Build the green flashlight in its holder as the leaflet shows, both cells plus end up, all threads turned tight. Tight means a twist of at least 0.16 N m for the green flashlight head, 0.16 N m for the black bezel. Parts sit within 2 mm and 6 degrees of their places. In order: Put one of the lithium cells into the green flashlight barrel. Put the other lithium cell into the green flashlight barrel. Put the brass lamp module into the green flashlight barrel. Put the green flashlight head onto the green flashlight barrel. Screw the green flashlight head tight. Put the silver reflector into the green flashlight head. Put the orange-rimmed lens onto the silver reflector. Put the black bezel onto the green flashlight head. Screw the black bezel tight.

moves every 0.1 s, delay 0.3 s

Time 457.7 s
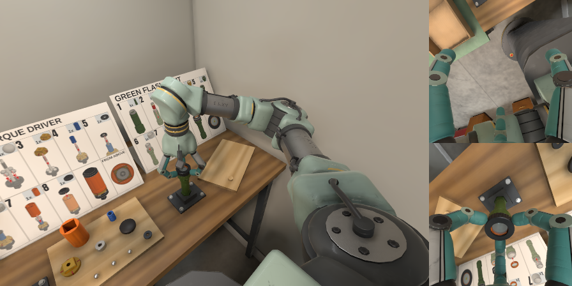C539 R476613353500600500406500535042t500470633i524513633m475514633e544572357 L426554233500600500571500570142t500582647i571459647m429459647e374521196 E456539

R500499499500429500500i502501501m499501500
R500499498500428500500t500501500m499501500
R501498499500428500500
R501498499500428500500
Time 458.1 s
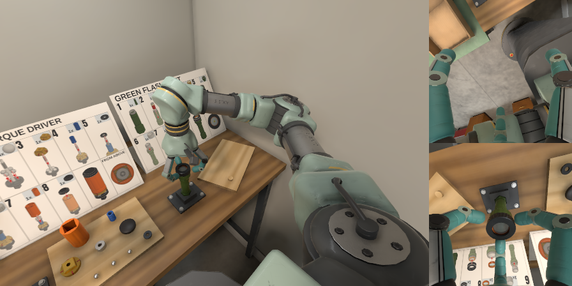C539 R476613353500600500401500489049t500466634i527516633m473516634e545569358 L426554233500600500571500570142t500582647i571459647m429459647e373521196 E456539

R501498499500428500500
R500499499500428500500
R500499499501428500500
R500499499501427500500
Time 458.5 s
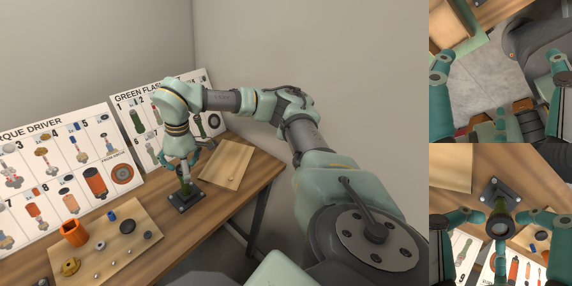C539 R476613353500600500443500418050t500467634i528516634m472516634e546563358 L426554233500600500571500570142t500582647i571459647m429459647e374521196 E456539

R501498498500427500500
R501498499500427500500
R501498499500428500500
R500499499500428500500
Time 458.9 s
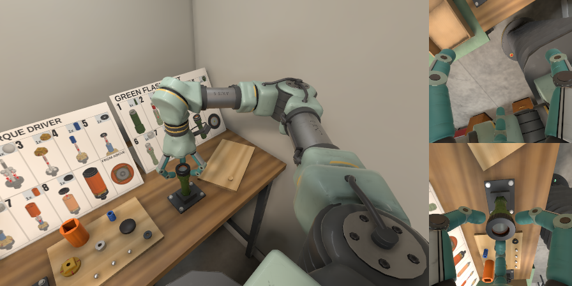C539 R476613353500600500525500403050t500467634i528516634m472516634e546558358 L426554233500600500571500570142t500582647i571459647m429459647e373521196 E456539

R500499499500428500500
R500499498500427500500
R501498499500427500500
R501498498500428500500
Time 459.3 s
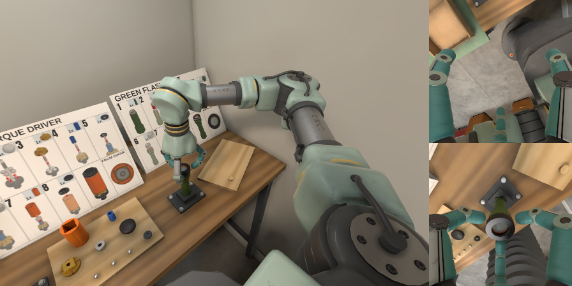C539 R476613353500600500589500455050t500467634i528516634m472516634e546554358 L426554233500600500571500570142t500582647i571459647m429459647e373521196 E456539

R501498499500428500500
R500499499500428500500
R500499499500427500500
R500499499500427500500
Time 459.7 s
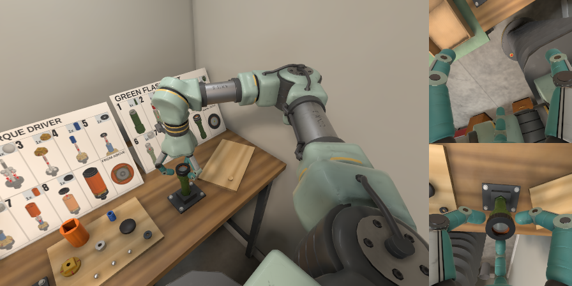C539 R476613353500600500592500539050t500467634i528516634m472516634e546550358 L426554233500600500571500570142t500582647i571459647m429459647e374521196 E456539

R501498499500428500500
R501498499500428500500
R501498499500431500500t500505499i497498499m504498499
R500499499500448500500i496497499
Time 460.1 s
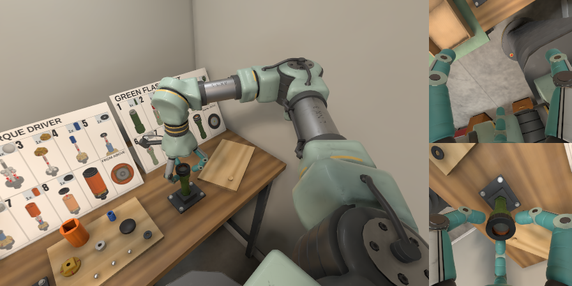C539 R476613353500600500531500595050t500467634i528516634m472516634e546547358 L426554233500600500571500570142t500582647i571459647m429459647e373521196 E456539

R500499499500469500500m504498499
R500499499500487500500i495497499m505497499
Rt500496501i495497500m500499500
R501498499500499500500t500498500i497499499m503498499
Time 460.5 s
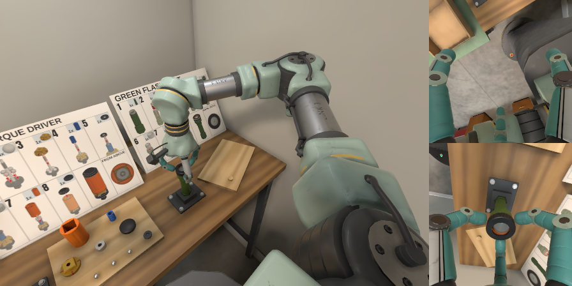C539 R476613353500600500454500589045t500470633i526515633m474515633e545543358 L426554233500600500571500570142t500582647i571459647m429459647e374521196 E456539

Rt500502499i495497497m506497497
Rt500506497i492496495m509496495
Rt500505498
hold
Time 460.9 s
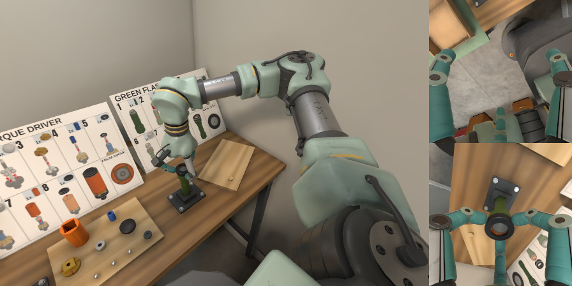C539 R476613353500600500444500583042t500469634i523513633m475514633e545543358 L426554233500600500571500570142t500582647i571459647m429459647e374521196 E456539

hold
R500498499500513500500
R500498499500536500500
R500498499500557500500
R501498499500569500500
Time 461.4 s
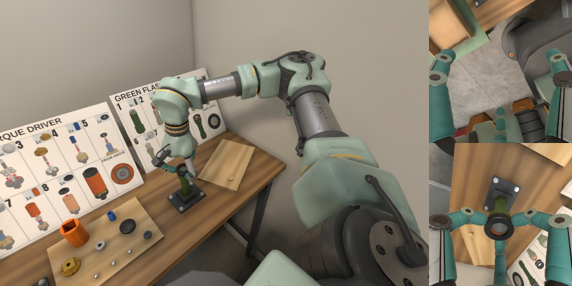C539 R476613353500600500444500583039t500470633i523512632m476513632e545543357 L426554233500600500571500570142t500582647i571459647m429459647e374521196 E456539

R501498498500572500500t500503499i493498497m507496497
R501498498501573500500t500504498
R500498498501574500500
R500499498500574500500i492498496
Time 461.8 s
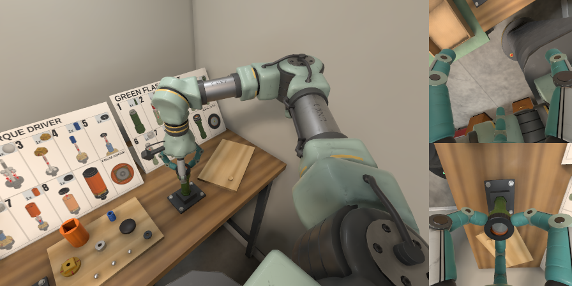C539 R476613353500600499494501600039t500470633i523512632m476513632e546545358 L426554233500600500571500570142t500582647i571459647m429459647e374521196 E456539

R500498499500574501500
R501498499500574500500
R501498499500573500500m508496496
R500498499500573500500
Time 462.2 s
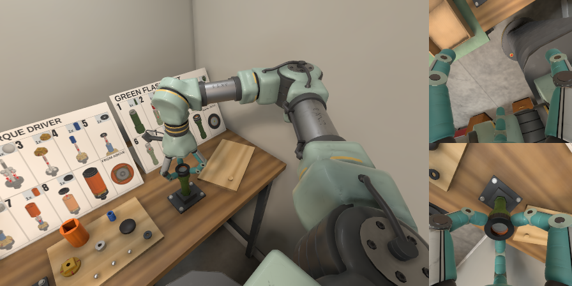C539 R476613353500600500573500569039t500471633i523512632m476513632e546549358 L426554233500600500571500570142t500582647i571459647m429459647e374521196 E456539

R500498499500573500500
R500498498500574500500e497510501
R500498498500574500500
R500498499500574500500
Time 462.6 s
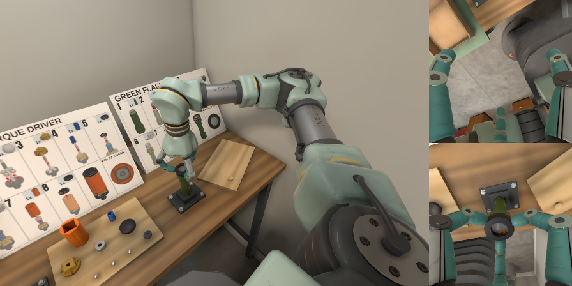C539 R476613353500600500599500489039t500471633i523512632m476513632e546553358 L426554233500600500571500570142t500582647i571459647m429459647e373521196 E456539

R500499499500574500500
R500498499500574500500
R500498498500573500500
R501498498500573500500
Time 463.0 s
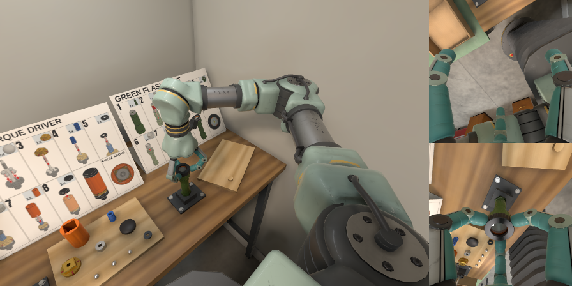C539 R476614353500600500564500423039t500471633i523512632m476513632e546557358 L426554233500600500571500570142t500582647i571459647m429459647e373521196 E456539

R501498499500573500500
R501498499500574500500
R500498499500574500500
R500498499500574500500
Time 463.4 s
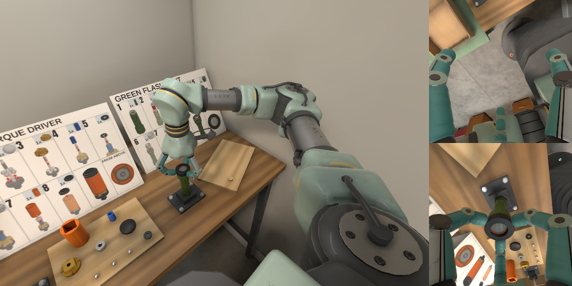C539 R476614353500600500473500404039t500471633i523512632m476513632e546562358 L426554233500600500571500570142t500582647i571459647m429459647e373521196 E456539

R500499499499573500500
R501499499499573500500t500503499i492499497m507495496
R501499498500560500500
R501498498500538500500
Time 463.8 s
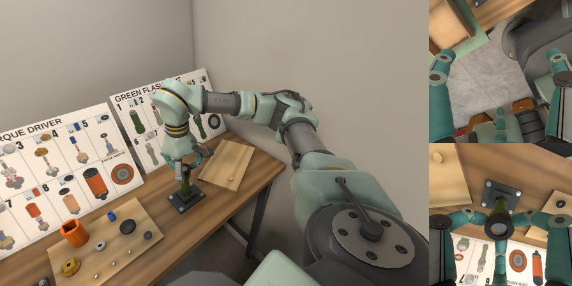C539 R476614353500600500409500459039t500471633i523512632m476513632e545567358 L426554233500600500571500570142t500582647i571459647m429459647e373521196 E456539

hold
hold
hold
hold
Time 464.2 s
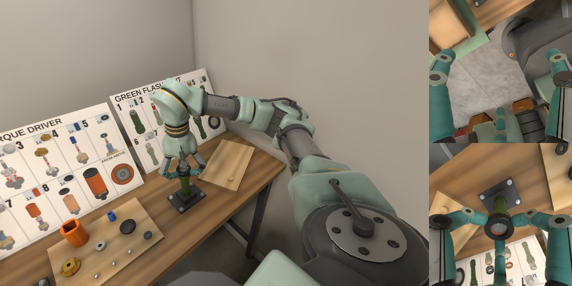C539 R476614353500600500405500530039t500471633i522513632m476513632e544572357 L426554233500600500571500570142t500582647i571459647m429459647e373521196 E456539

R500498499500501500500t500502499i496499498m504498498
R500498499500502500500t500499500i499500500m501500500
R500498499500500500500t500498500i501501500m499501500
R501498499500493500500t500497500i502502500m498501500
R501499499501473500500t500496501i503502499m497502500
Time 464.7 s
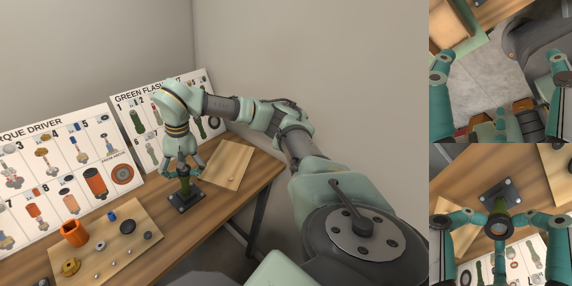C539 R476614353500600500406500534039t500470633i522513632m476513632e544573357 L426554233500600500571500570142t500582647i571459647m429459647e373521196 E456539

R501499499501451500500t500497501i503502500m497501501
R501499499500435500500m498501501
R501498499500429500500i502501501
R500498499500428500500t500501500i502501501m499501500
